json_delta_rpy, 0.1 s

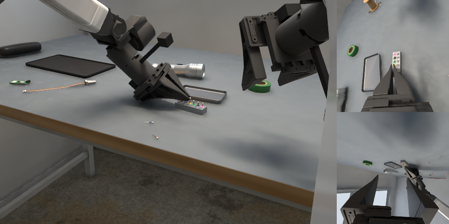R 630 -69 911, 45 68 -57, -84 54 -2, 75. L 659 120 831, 40 -62 -67, -91 -18 -37, 3. Camera 101 -252 1085, 73 55 -40, 61 -79 3

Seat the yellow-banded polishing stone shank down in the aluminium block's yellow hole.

{"left": {"position": {"x": 1.2, "y": -0.6, "z": 0.6}, "rotation": {"roll": -0.3, "pitch": -0.8, "yaw": -0.1}, "grip": 0.02}}
